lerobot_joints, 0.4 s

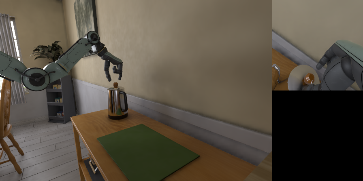R joints -20 46 84 -6 -93 7, 769 246 256, 1 0 -100, 98 19 1, 29, tips 19 23 149, 20 90 150, 8 52 83, -14 49 74. Torso joints 574. Camera 559 -649 337, 36 92 -18, 93 -37 -5
{"j1.pos": -19.7, "j2.pos": 45.9, "j3.pos": 84.3, "j4.pos": -5.6, "j5.pos": -92.9, "j6.pos": 6.6, "grip.pos": 25, "thumb_x.pos": 19.5, "thumb_y.pos": 22.9, "thumb_z.pos": 148.9, "index_x.pos": 19.7, "index_y.pos": 89.6, "index_z.pos": 150.0, "middle_x.pos": 8.4, "middle_y.pos": 52.1, "middle_z.pos": 83.0, "ring_x.pos": -13.5, "ring_y.pos": 49.2, "ring_z.pos": 73.6, "t1.pos": 574.3}

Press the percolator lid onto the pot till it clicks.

{"j1.pos": -19.7, "j2.pos": 48.4, "j3.pos": 90.7, "j4.pos": -5.7, "j5.pos": -101.9, "j6.pos": 5.7, "grip.pos": 33, "thumb_x.pos": 19.5, "thumb_y.pos": 16.1, "thumb_z.pos": 148.9, "index_x.pos": 20.0, "index_y.pos": 95.9, "index_z.pos": 150.0, "middle_x.pos": 8.4, "middle_y.pos": 52.1, "middle_z.pos": 89.0, "ring_x.pos": -13.5, "ring_y.pos": 48.2, "ring_z.pos": 79.7, "t1.pos": 574.3}
